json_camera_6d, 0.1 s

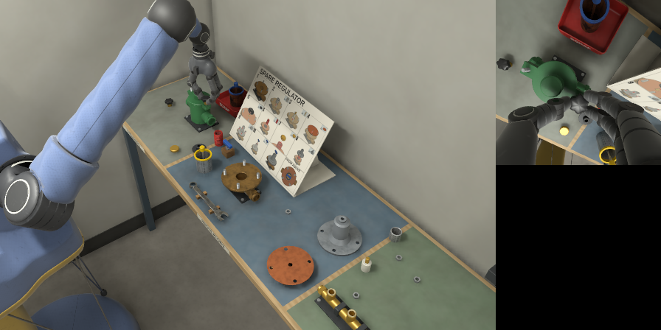R -162 -264 1868, 3 73 68, 88 31 -36, 21, tips 0 -22 176, 15 19 177, -15 23 178. Base. Camera 1233, -2 -73 -68
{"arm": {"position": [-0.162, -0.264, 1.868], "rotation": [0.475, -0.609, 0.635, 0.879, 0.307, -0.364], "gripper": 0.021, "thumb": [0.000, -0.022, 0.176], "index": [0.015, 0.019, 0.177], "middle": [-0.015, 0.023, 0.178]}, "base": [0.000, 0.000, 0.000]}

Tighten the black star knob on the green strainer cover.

{"arm": {"position": [-0.162, -0.264, 1.867], "rotation": [0.817, -0.406, 0.409, 0.576, 0.546, -0.608], "gripper": 0.006, "thumb": [0.000, 0.017, 0.153], "index": [0.015, -0.010, 0.162], "middle": [-0.015, -0.011, 0.162]}, "base": [0.000, 0.000, 0.000]}
